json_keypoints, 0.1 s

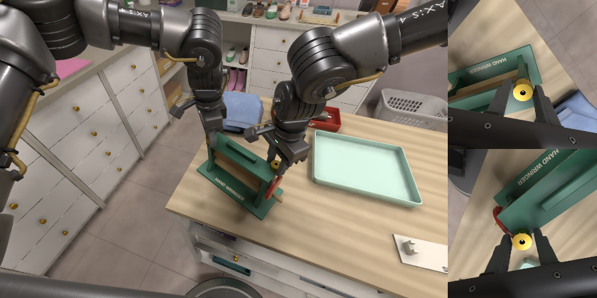R 445 -99 165, 0 0 -100, 86 50 0, 36. L 527 88 165, 0 0 -100, 92 38 0, 36. Base. Camera 127 8 589, 65 7 -76, 10 -99 0
{"right": {"points": [444.5, -99.2, 284.7, 420.4, -113.5, 164.6, 468.9, -85.3, 164.7]}, "left": {"points": [527.1, 88.4, 284.7, 553.4, 99.1, 164.8, 501.5, 77.6, 164.7]}, "base": [0.0, 0.0, 0.000]}

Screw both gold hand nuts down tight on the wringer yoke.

{"right": {"points": [445.0, -99.4, 285.2, 430.4, -123.2, 165.1, 460.0, -75.7, 165.2]}, "left": {"points": [527.7, 88.5, 285.1, 545.8, 110.4, 165.2, 510.1, 67.0, 165.0]}}
